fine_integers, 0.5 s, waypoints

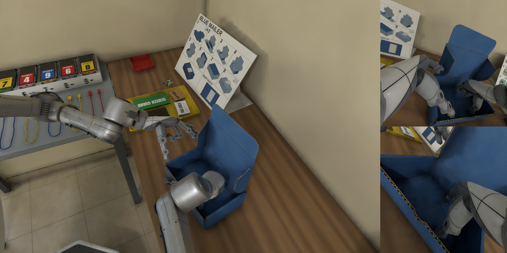R 624 -84 17, 1 0 -100, 92 38 1, 53, tips 11 2 133, 15 95 135, 7 47 78, -11 44 69. L 604 49 136, 14 -80 -58, -98 -17 0, 104, tips 9 10 133, 26 -112 135, 7 -113 135, -11 -44 71. Base. Camera 371 -407 795, 34 59 -74, 86 -50 -1
62399,-8375,1743,17368,26056,91,5284,1068,200,13340,1499,9512,13513,666,4695,7778,-1069,4359,6919,60427,4902,13597,18081,-15206,9398,10370,870,1044,13286,2556,-11171,13509,700,-11271,13518,-1081,-4378,7122,0,0,0

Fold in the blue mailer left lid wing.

62104,-8614,-466,17481,26043,121,3785,1076,740,13426,1612,9489,13569,668,4697,7792,-1069,4359,6932,64625,-25,13410,20028,-13384,10418,10370,906,1098,13294,2668,-11350,13449,705,-11300,13543,-1079,-4380,7059,4,-6,-5
